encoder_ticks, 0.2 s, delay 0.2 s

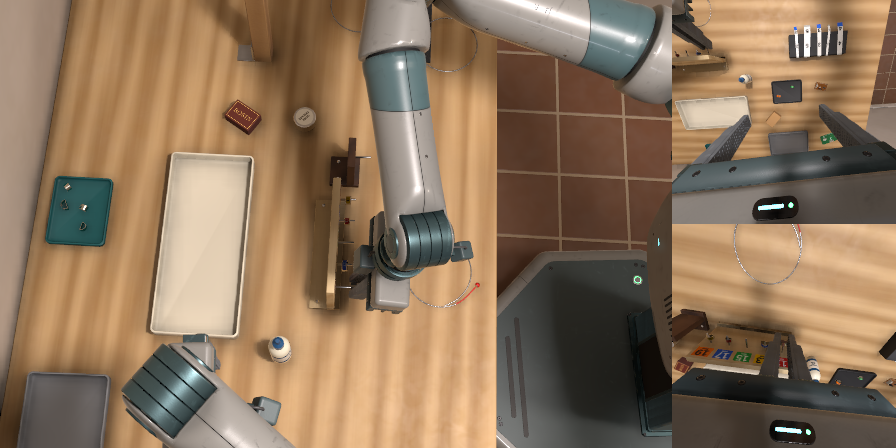R joints 103 22 -107 121 -102 77 -75, 537 -50 841, 26 -3 -96, 8 100 -1, 13. L joints 112 21 -100 63 109 -98 41, 729 169 1054, 0 0 -100, 0 100 0, 128. Torso joints 591. Camera 582 292 2162, -1 -32 -95, -100 2 0
3216,2295,831,3426,893,2929,1198,13,3327,2287,912,2759,3290,931,2515,128,591

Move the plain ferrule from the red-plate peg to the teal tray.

3299,2359,862,3497,915,2963,1195,10,3327,2287,911,2759,3290,931,2515,128,591
